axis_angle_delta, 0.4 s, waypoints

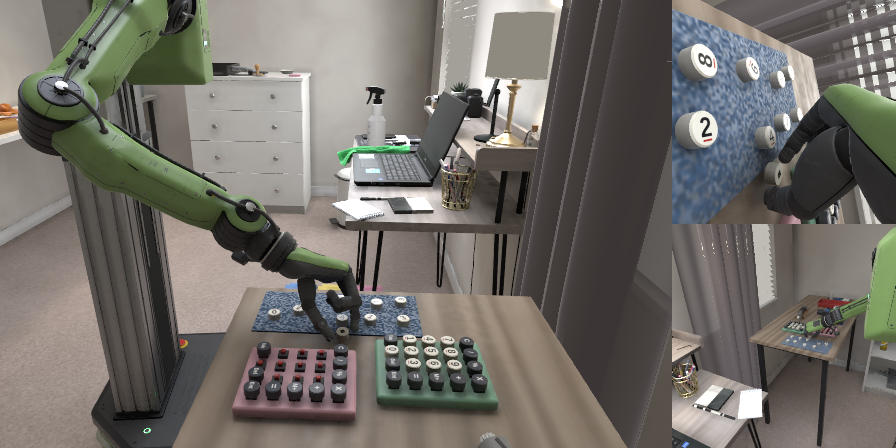R 390 -529 18, 30 -51 -81, 91 40 9, 15, tips 15 26 124, 15 68 126, 7 44 74, -10 41 66. Base. Camera 336 -1141 434, 7 93 -37, 100 -7 1

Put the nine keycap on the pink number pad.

position: 0.1 0.0 -0.3; gripper: 1.6; thumb: 0.1 -0.1 0.0; index: 0.0 0.0 0.0; middle: 0.0 0.0 0.0; ring: 0.0 0.0 0.0
base: 0.0 0.0 0.0
